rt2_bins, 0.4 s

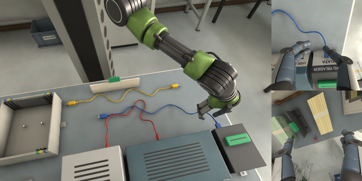R 569 -470 987, 0 0 -100, 100 0 0, 126, tips 0 -75 146, 12 74 147, -12 74 147. L 348 612 904, 3 0 -100, -7 100 0, 31, tips 0 25 146, 12 -23 147, -12 -24 147. Base. Camera 605 346 1456, -53 -4 -85, -7 100 0

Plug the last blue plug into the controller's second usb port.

0 128 127 128 128 128 128 0 128 128 128 128 128 128 128 128 128 126 54 130 129 129 67 192 128 128 128 128 128 128 128 128 128 128 128 128
